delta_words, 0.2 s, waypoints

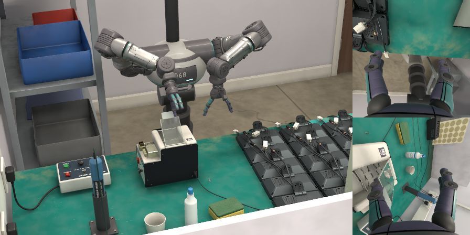R -27 908 1636, 21 60 -77, 15 -80 -58, 83, tips 0 -53 95, 8 49 97, -8 49 97. L 116 1003 1813, 0 100 0, -96 0 -26, 83, tips 0 50 96, 8 -49 97, -8 -49 97. Camera 1912, -2 49 87, 100 3 0

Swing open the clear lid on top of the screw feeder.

R right 6 up 20 near 44 tipnear 1t500504502 L near 1
